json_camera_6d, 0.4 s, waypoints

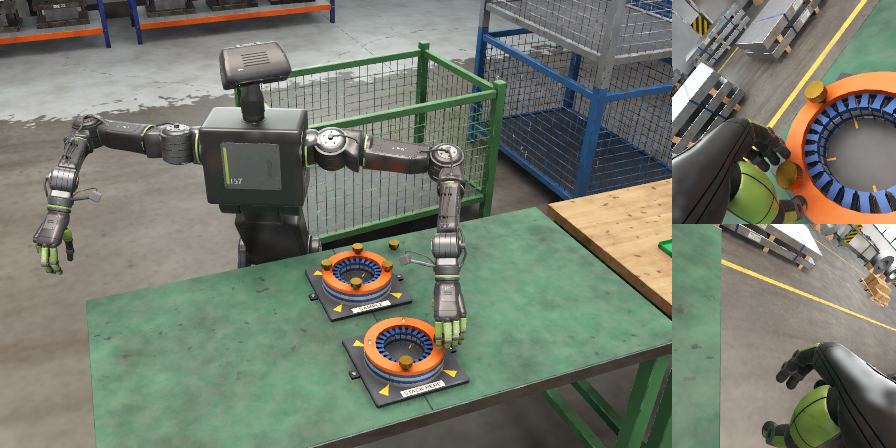R -730 105 1831, 2 85 53, -25 52 -82, 46, tips 15 17 125, 23 77 125, 6 77 125, -10 41 66, -21 39 60. L 257 275 1681, 4 85 52, 5 -52 85, 46, tips 17 -17 124, 22 -79 126, 4 -79 125, -13 -77 122, -27 -79 110. Base. Camera 1217, -1 -85 -53
{"right": {"position": [-0.730, 0.105, 1.831], "rotation": [0.967, 0.118, -0.226, -0.254, 0.518, -0.817], "gripper": 0.046, "thumb": [0.015, 0.017, 0.125], "index": [0.023, 0.077, 0.125], "middle": [0.006, 0.077, 0.125], "ring": [-0.010, 0.041, 0.066], "little": [-0.021, 0.039, 0.060]}, "left": {"position": [0.257, 0.275, 1.681], "rotation": [-0.998, 0.005, 0.059, 0.048, -0.521, 0.852], "gripper": 0.046, "thumb": [0.017, -0.017, 0.124], "index": [0.022, -0.079, 0.126], "middle": [0.004, -0.079, 0.125], "ring": [-0.013, -0.077, 0.122], "little": [-0.027, -0.079, 0.110]}, "base": [0.000, 0.000, 0.000]}

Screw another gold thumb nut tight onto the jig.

{"right": {"position": [-0.730, 0.105, 1.831], "rotation": [0.967, 0.118, -0.226, -0.254, 0.518, -0.817], "gripper": 0.045, "thumb": [0.015, 0.017, 0.125], "index": [0.023, 0.077, 0.125], "middle": [0.006, 0.078, 0.125], "ring": [-0.010, 0.041, 0.066], "little": [-0.021, 0.039, 0.060]}, "left": {"position": [0.257, 0.272, 1.680], "rotation": [-0.998, 0.005, 0.059, 0.048, -0.522, 0.851], "gripper": 0.045, "thumb": [0.016, -0.016, 0.124], "index": [0.021, -0.077, 0.126], "middle": [0.004, -0.077, 0.125], "ring": [-0.013, -0.078, 0.122], "little": [-0.027, -0.080, 0.110]}, "base": [0.000, 0.000, 0.000]}
